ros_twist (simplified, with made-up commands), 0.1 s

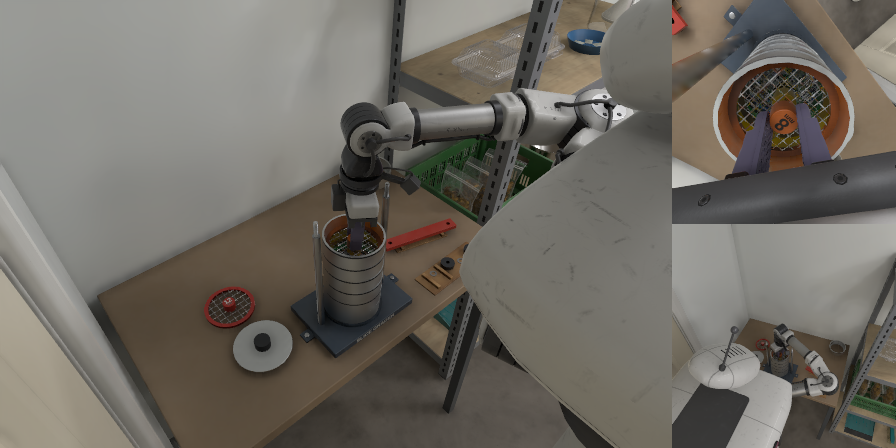R 584 -4 204, 2 6 -100, -86 51 1, 24. Base. Camera 116 394 809, 58 -44 -68, -62 -79 -2

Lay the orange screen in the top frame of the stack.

twist: {linear: {x: 0.000, y: 0.000, z: 0.000}, angular: {x: 0.00, y: 0.00, z: 0.00}}
gripper: {position: 0.040}
cmd_vel: {linear: {x: 0.000, y: 0.000}, angular: {z: 0.00}}
